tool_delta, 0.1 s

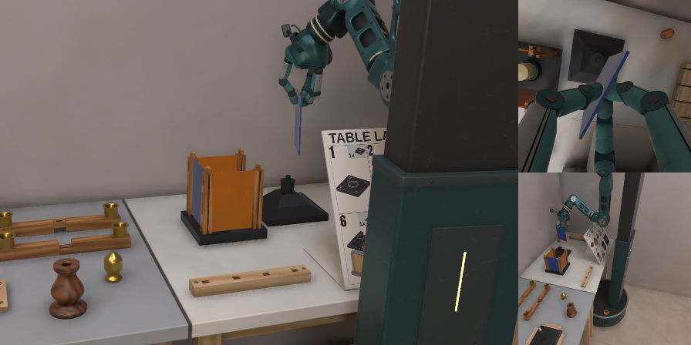R 106 308 1475, -7 94 34, 100 6 6, 1, tips 0 -11 153, 7 4 152, -7 4 152. Base. Camera 1350, 2 31 95, 100 -5 0

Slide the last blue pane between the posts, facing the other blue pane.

R477452487507499483499t500511495i494492495m507492494 B500500500
